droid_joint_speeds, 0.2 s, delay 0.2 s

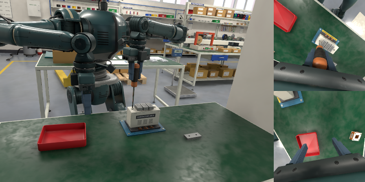R joints 88 66 -90 111 -92 87 -25, 423 -304 189, 2 0 -100, 94 -35 2, 80. L joints 93 4 -84 91 -87 96 -94, 395 -67 253, 0 0 -100, 1 100 0, 29. Torso joints 457. Base. Camera 960 -567 470, -69 63 -35, 65 75 8

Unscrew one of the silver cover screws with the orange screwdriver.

[0.00, 0.00, 0.00, -0.01, 0.00, 0.00, 0.00, 0.27, -0.01, 0.00, -0.04, 0.01, -0.02, -0.04, 1.07, 0.99, 0.000, 0.000, 0.000, 0.00]
